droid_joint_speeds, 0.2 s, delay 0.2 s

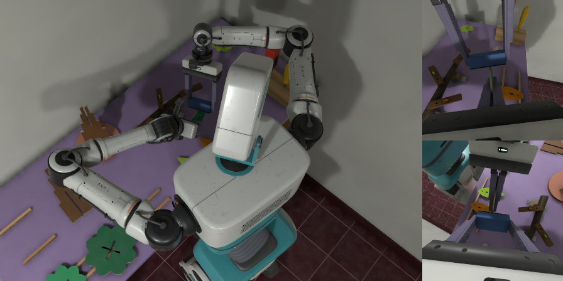R joints 99 42 -97 94 -60 89 116, 415 -147 186, -31 25 -92, 88 44 -18, 89. L joints 96 25 -107 120 -116 36 -130, 380 -105 143, 18 -65 -73, -88 -44 18, 3. Torso joints 384. Base. Camera -269 353 1422, 38 -31 -87, -60 -80 2

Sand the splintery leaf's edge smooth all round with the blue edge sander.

[0.02, -0.04, 0.04, -0.01, 0.07, 0.03, 0.07, 0.38, 0.00, -0.01, 0.00, -0.01, 0.01, 0.00, 0.00, 1.00, -0.001, 0.000, 0.000, 0.00]
